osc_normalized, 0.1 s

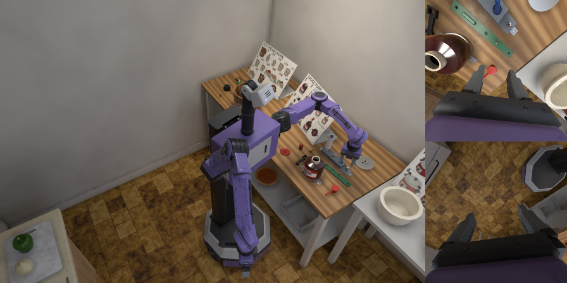R 470 -420 1095, 0 0 -100, -76 64 0, 94. L 415 424 987, 0 0 -100, 93 36 0, 50. Base. Camera 802 -800 2335, -54 42 -73, 64 76 -4

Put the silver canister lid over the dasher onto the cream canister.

[0.000, 0.000, 0.000, 0.000, 0.000, 0.000, -1.00, 0.017, 0.144, -0.047, -0.001, -0.003, 0.066, -0.06, 0.000, 0.000, 0.000]
